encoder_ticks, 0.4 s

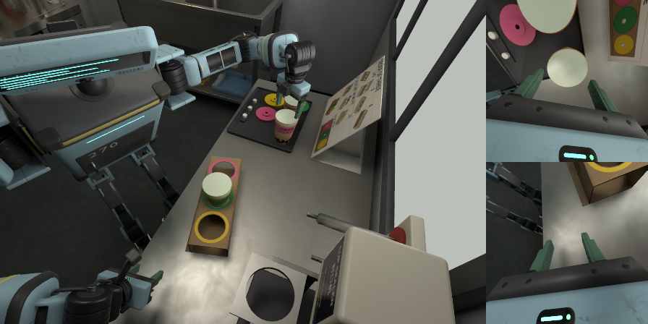R joints 128 41 -103 90 -50 74 -83, 508 -144 72, -31 49 -82, 84 54 0, 55. L joints 133 91 -81 107 -84 110 -78, 384 532 170, 0 0 -100, 100 -9 0, 87. Torso joints 331. Base. Camera 801 -117 751, -45 46 -77, 69 73 3
3507,2519,881,3071,1480,2893,1107,55,3563,3083,1131,3260,1090,3297,1157,87,331,0,0,2048

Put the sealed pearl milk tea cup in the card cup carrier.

3507,2519,881,3070,1480,2894,1107,55,3551,3089,1124,3268,1082,3279,1156,110,331,0,0,2048
